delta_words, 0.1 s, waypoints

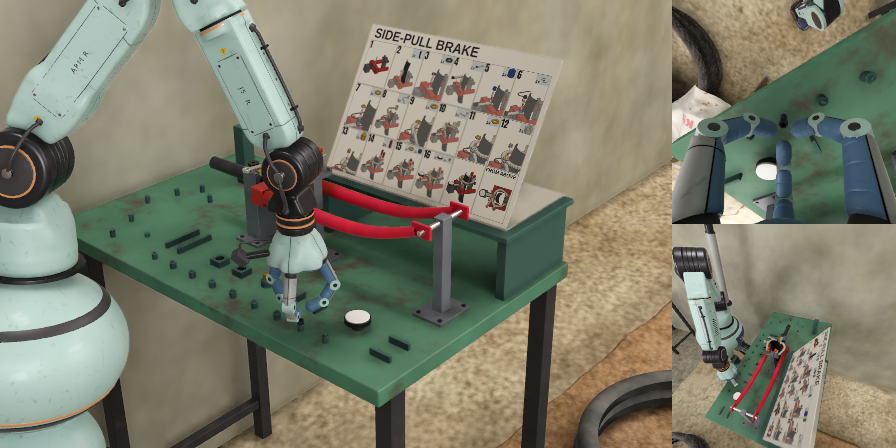R -83 793 1329, -1 100 0, 23 0 97, 19, tips 0 -17 132, 15 8 132, -15 9 133. Base. Camera 826, -1 43 90, 100 3 0

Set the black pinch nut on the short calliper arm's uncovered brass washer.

R down 22 tipaway 0 close 1t500501500i500500500m500500500 B500500500
